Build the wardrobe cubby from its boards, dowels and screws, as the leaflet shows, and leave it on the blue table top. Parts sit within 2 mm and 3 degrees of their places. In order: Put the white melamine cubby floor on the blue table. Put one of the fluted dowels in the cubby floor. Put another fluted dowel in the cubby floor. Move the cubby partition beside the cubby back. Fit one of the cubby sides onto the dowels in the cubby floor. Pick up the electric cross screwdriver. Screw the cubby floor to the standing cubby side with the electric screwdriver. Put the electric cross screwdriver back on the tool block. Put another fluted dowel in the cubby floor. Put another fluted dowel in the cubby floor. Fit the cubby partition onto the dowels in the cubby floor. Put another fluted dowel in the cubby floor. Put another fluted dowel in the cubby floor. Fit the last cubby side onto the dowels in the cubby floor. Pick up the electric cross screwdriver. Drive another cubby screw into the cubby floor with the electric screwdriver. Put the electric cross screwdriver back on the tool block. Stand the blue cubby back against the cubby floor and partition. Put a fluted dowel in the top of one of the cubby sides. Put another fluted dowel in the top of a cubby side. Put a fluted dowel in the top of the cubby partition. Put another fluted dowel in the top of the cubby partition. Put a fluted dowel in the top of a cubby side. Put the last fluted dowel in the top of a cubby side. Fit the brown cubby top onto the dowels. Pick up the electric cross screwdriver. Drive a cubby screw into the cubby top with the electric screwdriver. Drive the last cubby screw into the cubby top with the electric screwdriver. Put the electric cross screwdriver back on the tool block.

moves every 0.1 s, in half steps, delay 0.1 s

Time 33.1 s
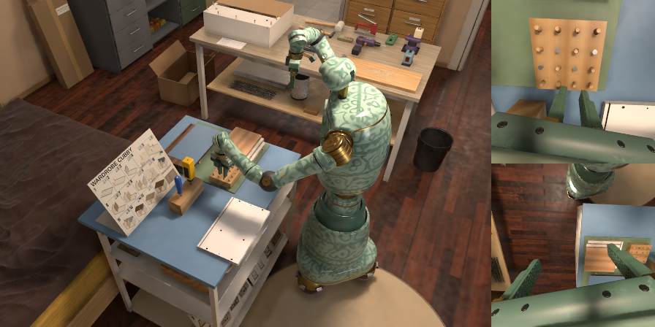C544 R558793700500600500479500402110e591764753 L473876620502600500579498438022e527837567

L506504496
L506502496502500501500
hold
L504504497
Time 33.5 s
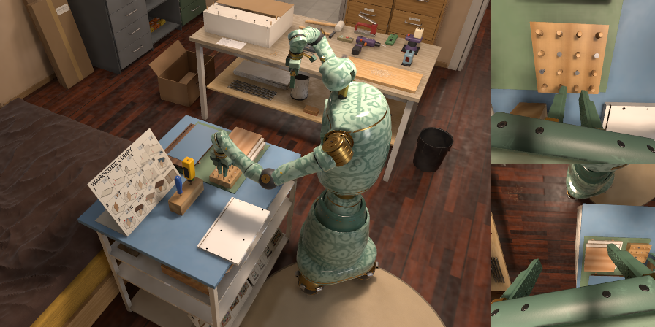C544 R558792700500600500479500402110e591764753 L473877621502600499579498438022e526836570

L508516493
L513530491
L511532492
L504526495
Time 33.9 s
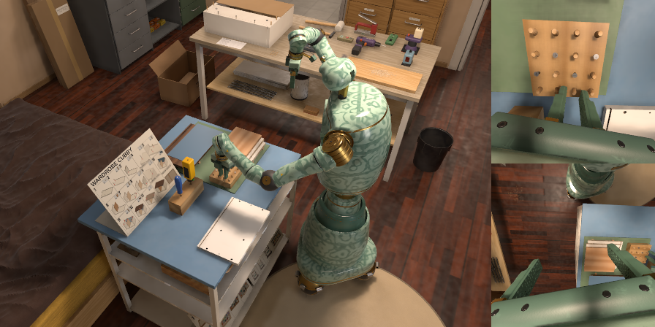C544 R558792700500600500479500402110e591764753 L474881620502600499579498438022e527838569

L504516497
hold
L504502495
L504502495502500501478
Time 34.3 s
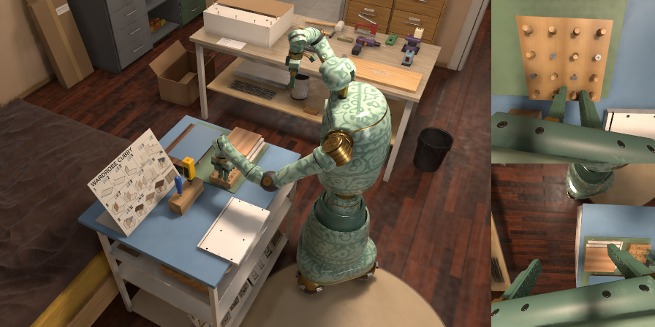C544 R558792700500600500479500402110e591764753 L474884620503600499579498438022e528839569

L504500497
L504500497500500500500
hold
hold
hold
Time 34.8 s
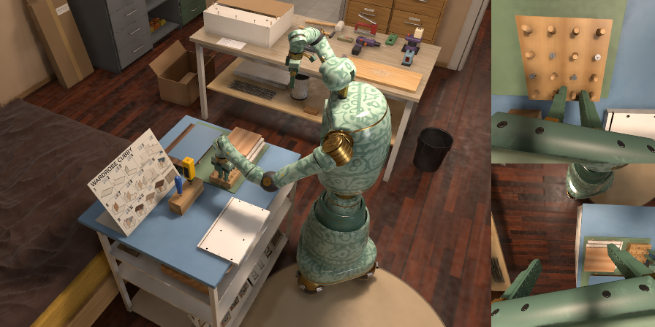C544 R558792700500600500479500402110e591764753 L474884620502600499579498438017e528839569

hold
hold
hold
hold
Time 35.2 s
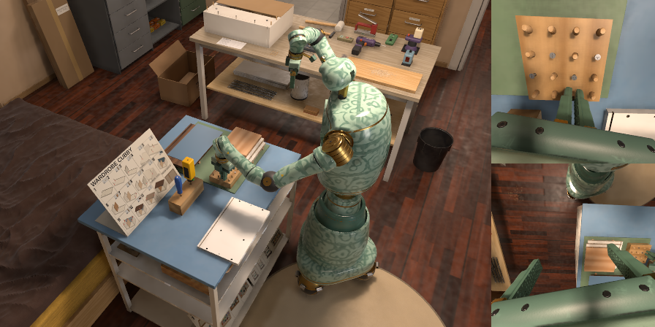C544 R558792700500600500479500402110e591764753 L474884620502600499579498438006e528839569

L505498498
L505496498
hold
hold
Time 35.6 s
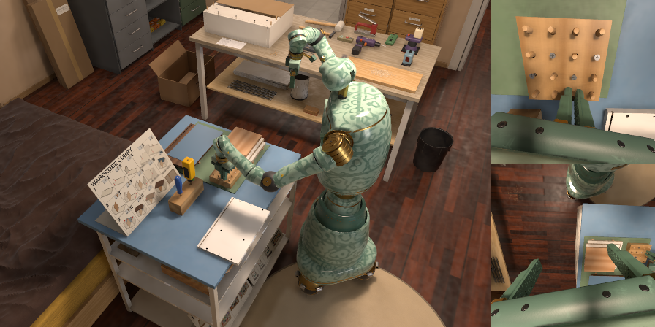C544 R558792700500600500479500402110e591764753 L474883620502600499579498438006e528839569

L504490497
L504476495
L504464495
L505458489
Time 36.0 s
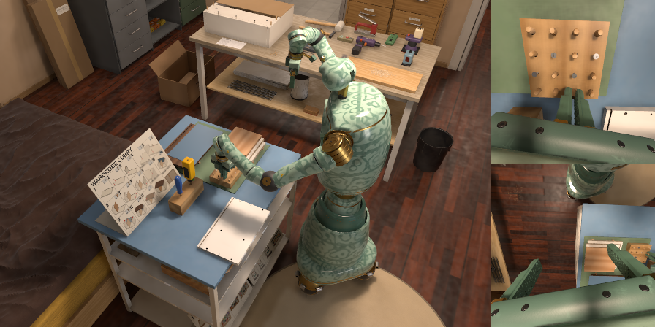C544 R558792700500600500479500402110e591764753 L474880620502600499579498438006e528838569

L509464449501498498500
L512478404500496500500e494478446
L516496377501494498500
L517510364501492498500
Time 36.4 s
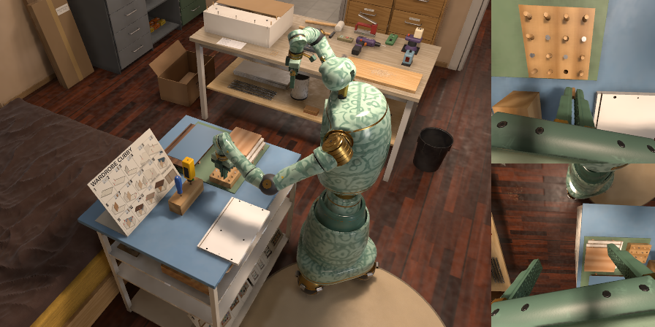C544 R558793700500600499479499402110e591764753 L475872610501600499579498439006e527835558

L518518363501492498500
L518518363501494498500e529500438
L518518363501494498500e532500446
L516518362498494499500e531496453
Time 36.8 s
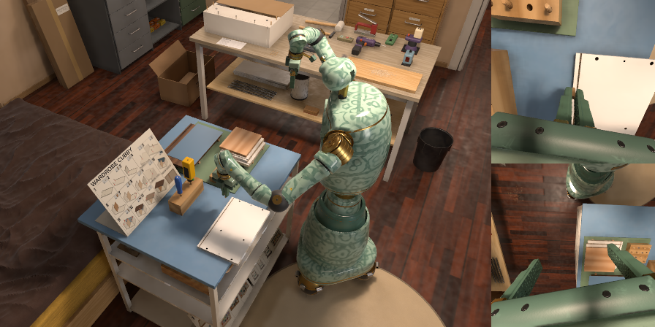C544 R558792700500600499479499402110e591764753 L478874580502600500582499443006e536836535

L516518362498494499500e530492454
L518520363500494500500e530488459
L518520363500494500500e528486464
L518518363498492499500e524486472
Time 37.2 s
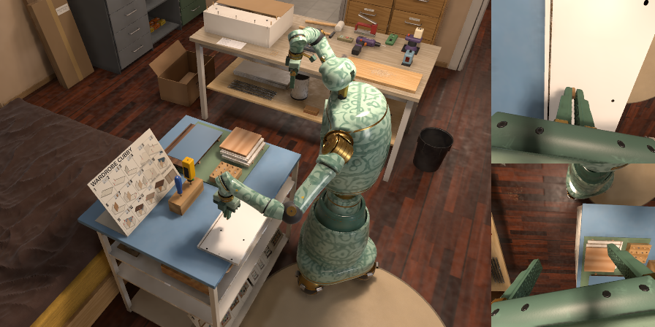C544 R558792700500600499479499402110e591764753 L481877547502600500585499447006e551834517

L517518364498492499500e520486476
L518518367500494500500e516486481
L517524380500496500500
L514528400498496499500
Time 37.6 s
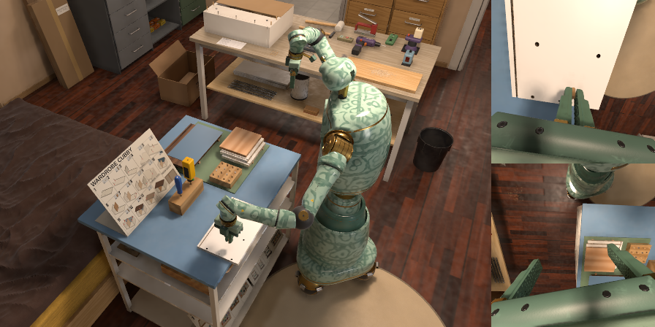C544 R558792700500600499479500402110e591764753 L485879518502600500588498452006e558831510

L507520442
L503510479
hold
hold
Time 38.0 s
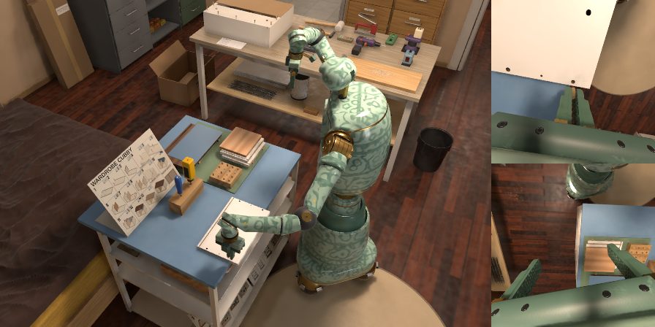C544 R558792700500600500479500402110e591764753 L486882507502600499588498453006e558830509

hold
hold
L498506499
L498508499
hold
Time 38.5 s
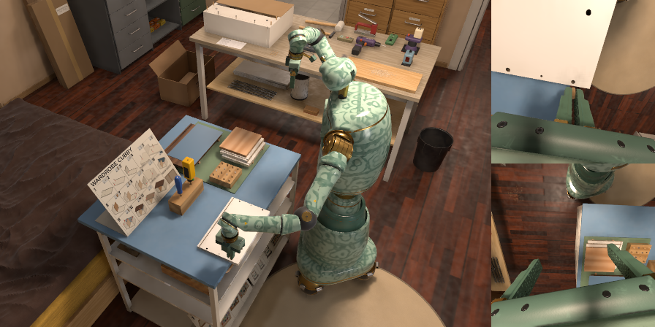C544 R558792700500600500479500402110e591764753 L486882508502600499588498453006e558831510

hold
hold
L503510504
L505514509
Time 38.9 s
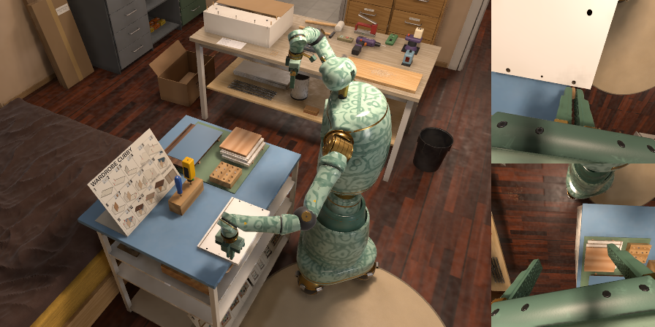C544 R558792700500600500479500402110e591764753 L486883508502600499588498453006e558831510

L504516506
L503514499
L501514498
L501514498
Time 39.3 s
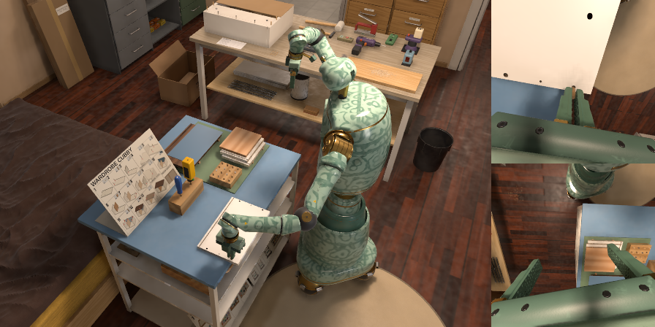C544 R558792700500600500479500402110e591764753 L486885509502600499588498453006e558831510

L501512498
L502512496
L502510496
hold
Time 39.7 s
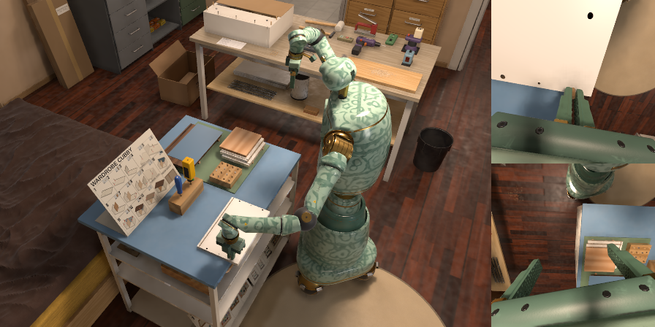C544 R558792700500600500479500402110e591764753 L486886509502600499588498453006e558832510

hold
L501516498
L501526498
L499530497500500500500
L499532497
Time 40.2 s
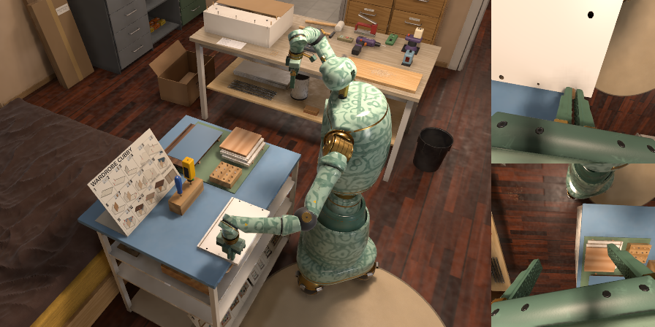C544 R559792700500600499479500402110e591764753 L486888509502600499588498453006e558833511

L499520497
L501508498501500498516
L501506498
L502504496
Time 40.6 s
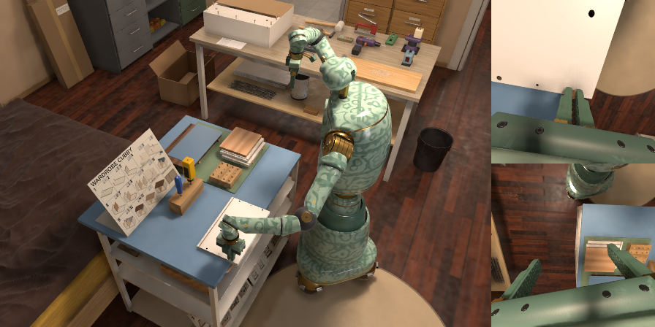C544 R558793700500600500479500402110e591764753 L486888509502600499588497453015e558833511

hold
hold
hold
hold
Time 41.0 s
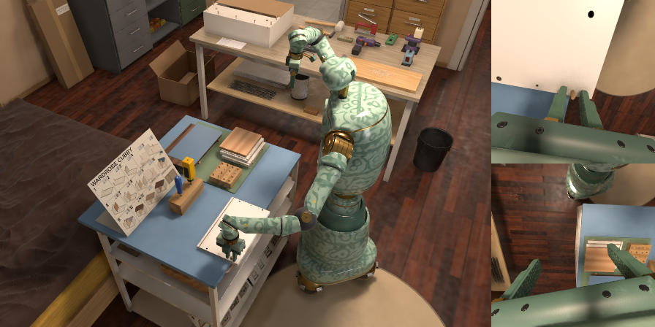C544 R558792700500600500479500402110e591764753 L486888509502600499588497453022e558833511

hold
hold
L500504496
hold
hold
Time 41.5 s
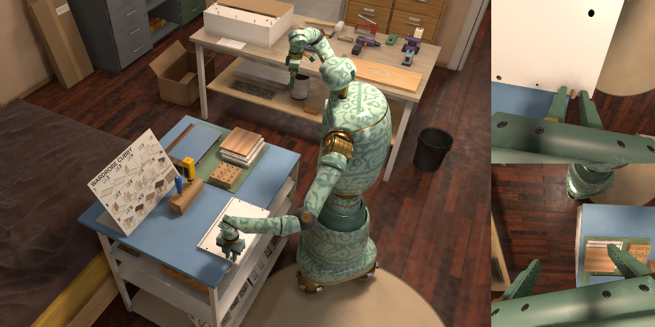C544 R558792700500600500479500402110e591764753 L486888509502600499588497453022e558833511

hold
L501480498502500501500
L501458507
L500458542502504501500
L499470581502508501500
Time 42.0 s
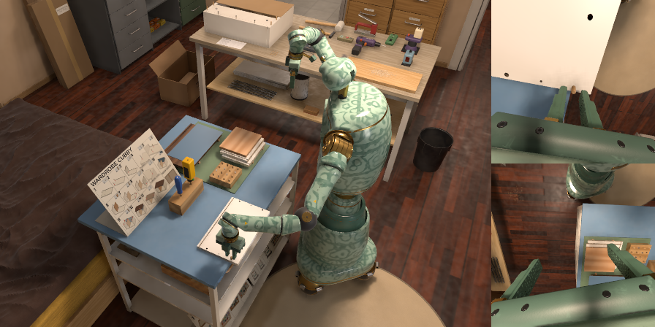C544 R558792700500600500479500402110e591764753 L486883510502600499588498453022e559831509

L499484606500510500500e469512523
L499494615501510498500e459520536
L498496618503510499500e450520545
L499496621503512499500e442518552
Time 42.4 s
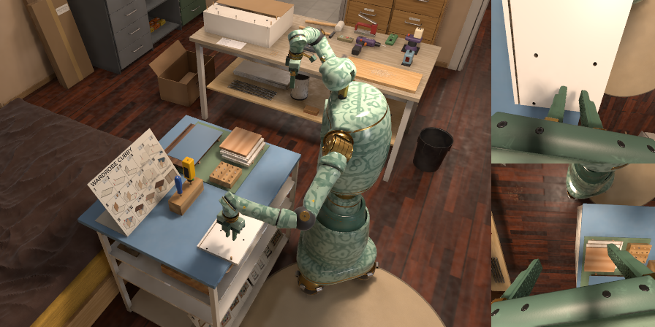C544 R558792700500600500479500402110e591764753 L486878532501600498585498447022e556832511

L499496621503512499500e439516560
L498496618503510499500e435514569
L498496618503510499500e431512576
L499498619503510499500e431510582
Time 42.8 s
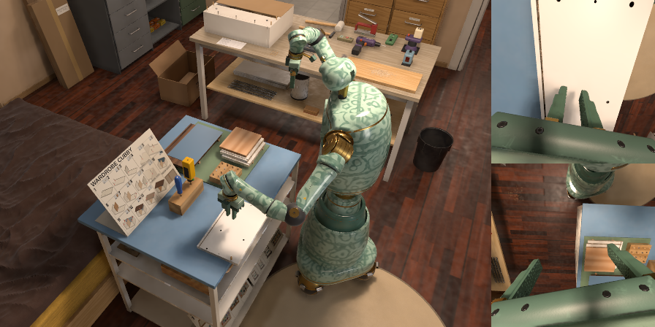C544 R558792700500600500479500402110e591764753 L485876559502600499580498440022e548835520

L498496618502510501500e432506589
L498496618502512501500e434502599
L499496619503512499500e434492604
L499494619503510499500e436480605
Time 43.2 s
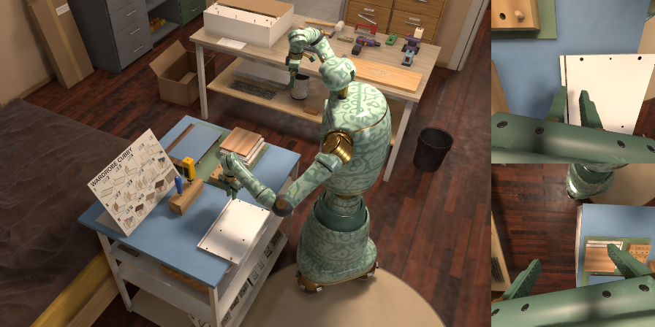C544 R558792700500600500479500402110e591764753 L485874589502600499574498433022e535837539

L498494616502510501500
L498498614502510501500
L499510601502510501500
L501520578502508501500
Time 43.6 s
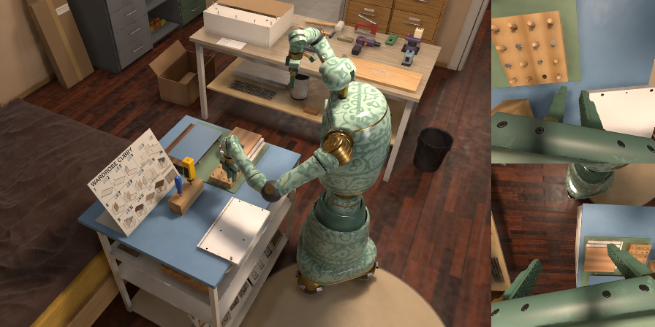C544 R558792700500600500479500402110e591764753 L484873612502600499569498428022e528835553

L503516541e493506581
L502508510e497502554
L502504496
hold
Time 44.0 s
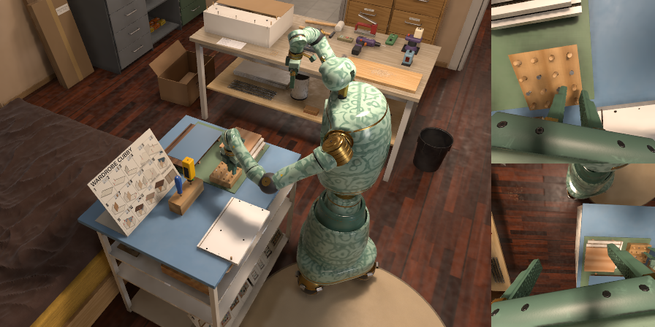C544 R558792700500600500479500402110e591764753 L484876623502600499567498425022e527836563

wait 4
L504500497
hold
hold
hold
L503520495
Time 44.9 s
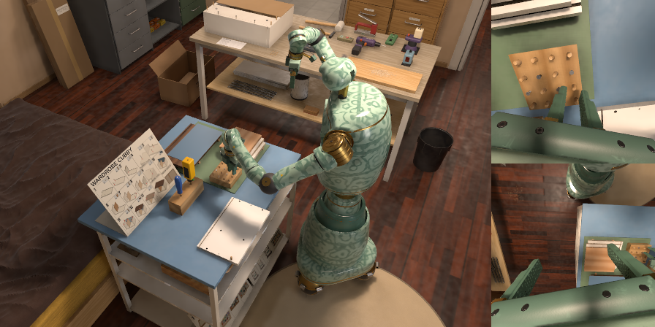C544 R558792700500600500479500402110e591764753 L484876623502600499567498425022e527836563

L502538492
L502538492
L503528495
L504516497
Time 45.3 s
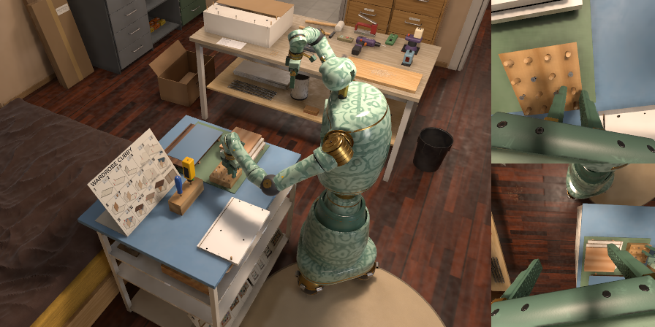C544 R558792700500600500479500402110e591764753 L484882623502600499567498425022e529839563

hold
hold
L502500496502500501478
hold
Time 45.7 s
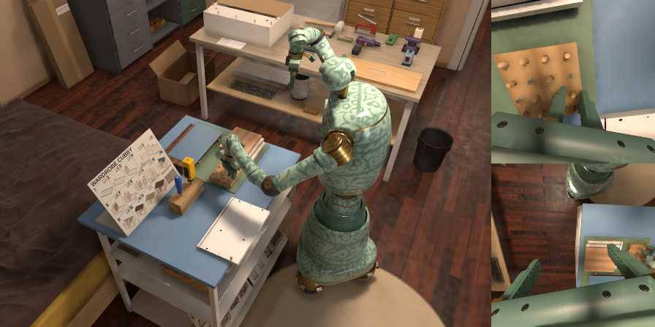C544 R558792700500600500479500402110e591764753 L484883623502600499567498425022e529840563

hold
L504502497
hold
hold
L502490496
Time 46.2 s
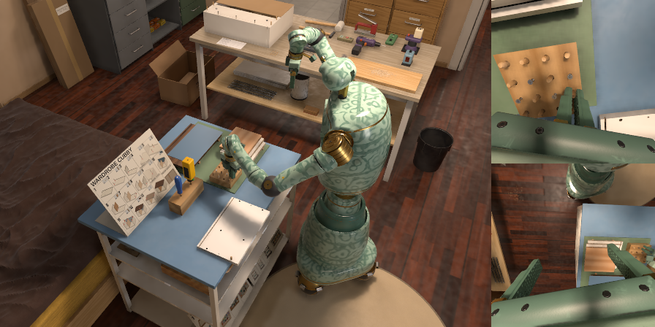C544 R558792700500600500479500402110e591764753 L484883623502600500567499425006e529840563

L502476496
L504464497
L504460497
L502474496
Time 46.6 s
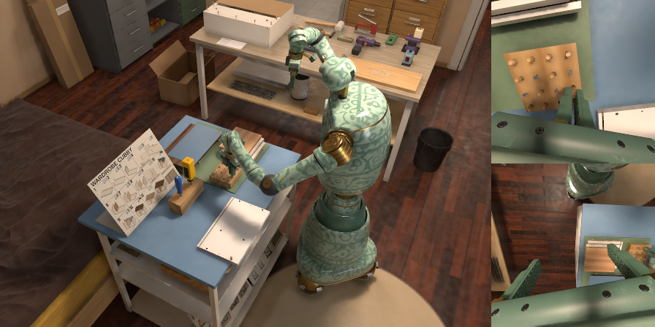C544 R558792700500600500479500402110e591764753 L484877623501600500567499425006e528837562

hold
hold
L504502497
hold
R503492493e529508518 L504492497e487472533
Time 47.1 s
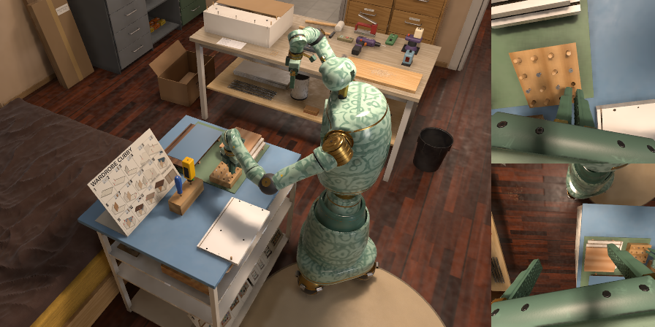C544 R558792700500600500479500402110e591764753 L484875623502600500567499425006e527835561

R503478493e534492518 L503478499e483440527
R503464493e537478515 L502462496e485420526
R503454493e538470513 L503452495e488414530
R503450493e538468513 L504448497e491416533
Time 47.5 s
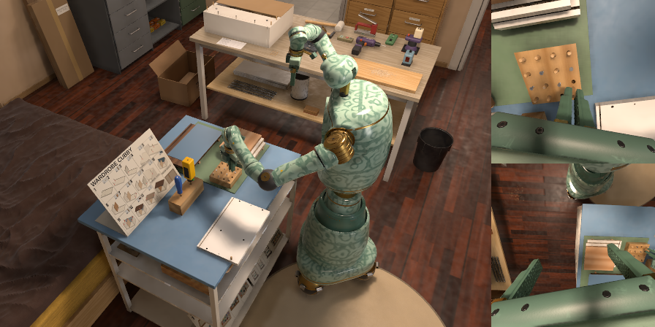C544 R559787700500600500479500402110e593759752 L484870623502600500567499426006e525825559

R501456494e535470514 L502456496e495428540
R501464494e534474516 L502462496e498438543
R501466494e533476515 L502464496e498442546
R499464493501500503500e533476515 L504464497e500444547
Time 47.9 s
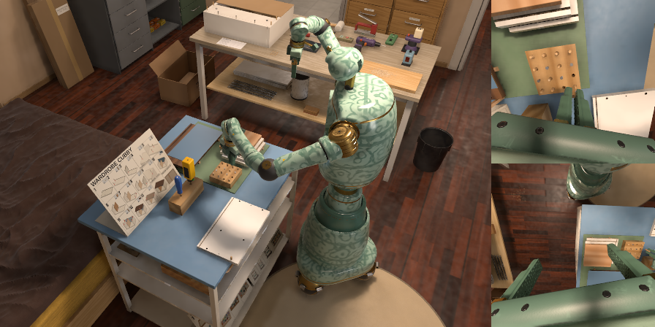C544 R559776700500600499479500402110e596746751 L484858623502600500567499426006e526807558

R499462493e533474515 L504464497e499444548
R501462494500500500500e531474514 L502464496e499444548
R501464494e530476516 L503466495e499446548
R499466493e530476516 L504466497e500446551
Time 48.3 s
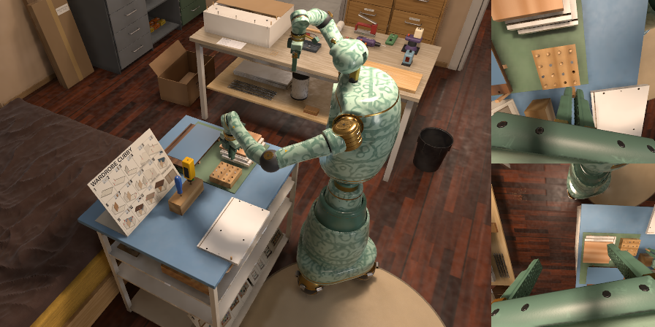C544 R559767700500600500479500402110e598736750 L484849623502600500567499426006e527796559

R499474493e529478518 L504474497e501450554
R499486493e526492519 L502488496e500462553
L504500497500502500500
hold
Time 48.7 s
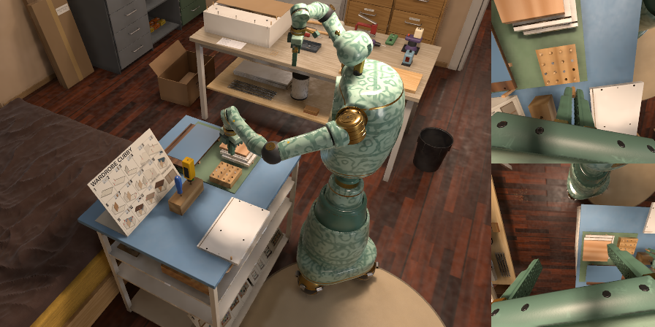C544 R559762700500600499479500402110e599731749 L484845623502600500567499426006e528789560

L502500496
R502500492500500500500
R503500493
L504488495
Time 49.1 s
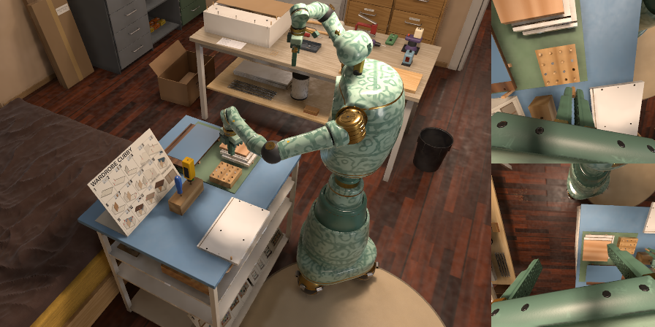C544 R558763700500600499479499402110e598731749 L484845623502600500566498425006e528789560

L504464495
L503448495
L504446495
L504460497
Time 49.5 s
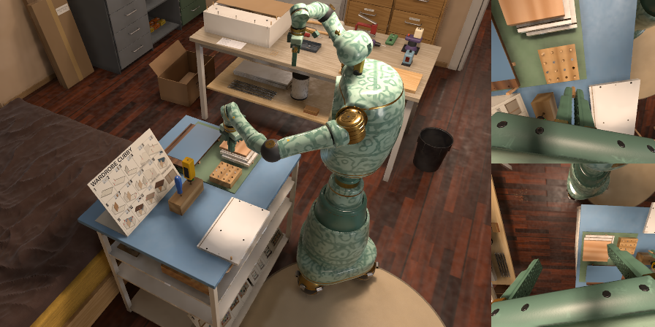C544 R558762700500600499479499402110e599731749 L484836623502600500566499425006e527784558

L502482496
hold
hold
hold
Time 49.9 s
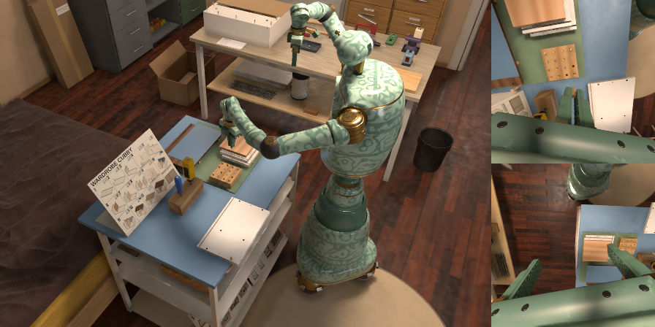C544 R558763700500600499479499402110e599731749 L484832623502600500566498425006e527782558

R501504494 L504506497
R499516493e519530520 L504516497e489500548
R499530493e517544519 L502532496e484510543
R499542493e517556521 L500544496e482522543
R499550493e515564525 L502552496e482528543
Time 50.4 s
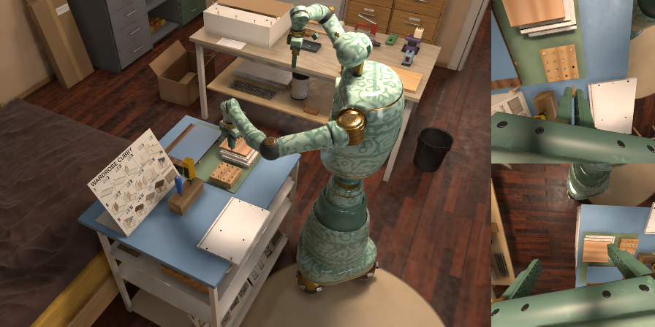C544 R558766700500600499479499402110e598734750 L484836623502600500567499425006e526784558

R501550494e513564524 L504550497e482530543
R501546494501500498500e513562524 L503546495e482530543
R501538494e514556522 L503540495501500498500e482528543
R500536491e516556523 L502540496e482528543
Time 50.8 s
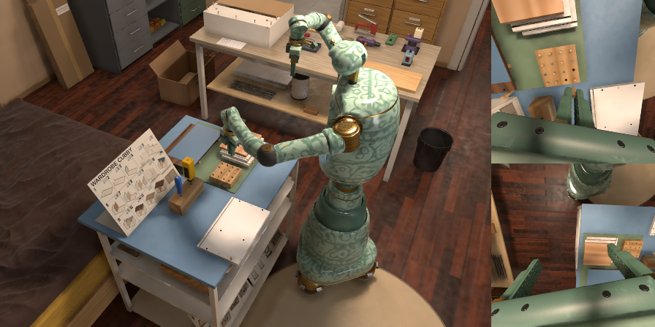C544 R558777700501600500479500402110e596745751 L484847623502600500567498425006e524792557

R502540492e515558525 L504542497e480528542
R501540494e517560526 L504540497e481528540
R501538494e517558526 L502538496e480528539
R502538492e515560525 L502538496e480526537
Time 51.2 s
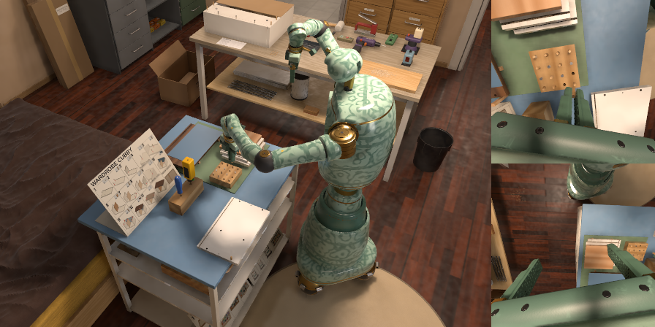C544 R558785700501600500479500402110e594754752 L484856623503600500567498425006e521799555

R502538492e515560525 L503538495e479524536
R503532493499500502500e516558523 L504532495e477520535
R503518493e518546522 L504518497499500502500e480508537
R504506491 L502504496e488494541
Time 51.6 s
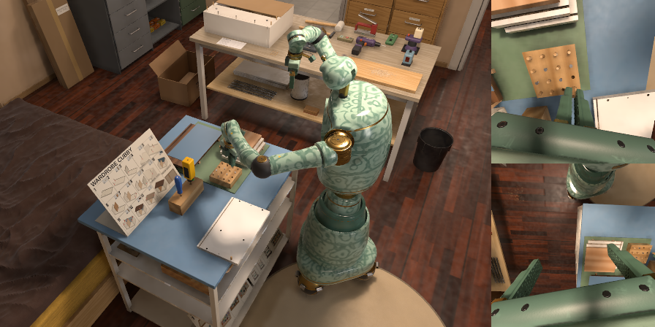C544 R558793700500600499479500402110e592763753 L484864623503600500567498426006e518804554

hold
R503502493 L504502495
hold
hold
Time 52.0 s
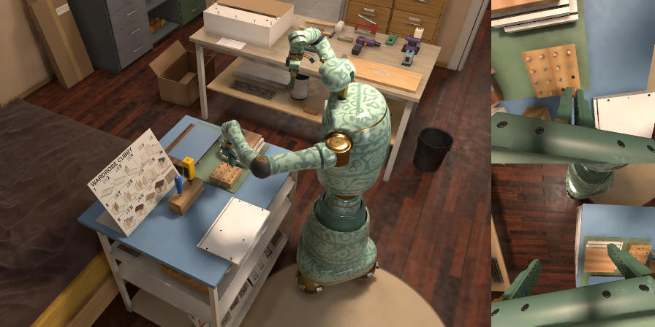C544 R558794700500600499479499402110e592764753 L484863623502600499567498426006e518804554

L495474464500496500500
L487450430502494501500
L479476399502492501500
L473518379498488499500
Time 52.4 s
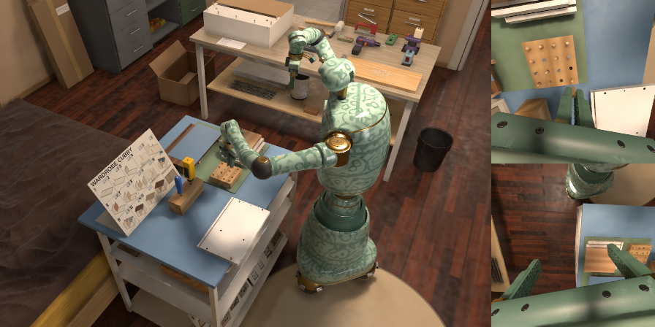C544 R558794700500600499479499402110e592764753 L482858616501600500568499427006e519801547

L470536371498486499500
L470536371500488500500
L470534371500488500500
L472536372498488499500
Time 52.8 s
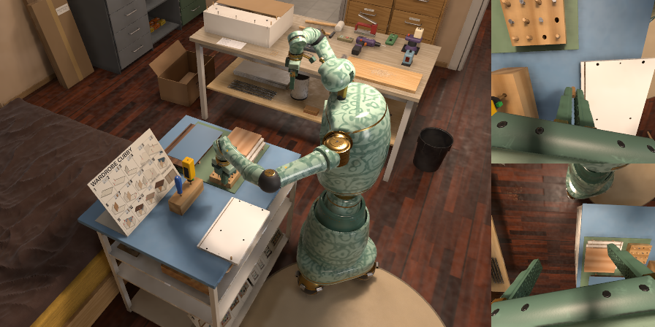C544 R558794700500600499479499402110e592764753 L475864586502600500576499435006e528804529

L472538372498488499500
L470538371499486502500
L472536372499488502500
L472536372500488500500
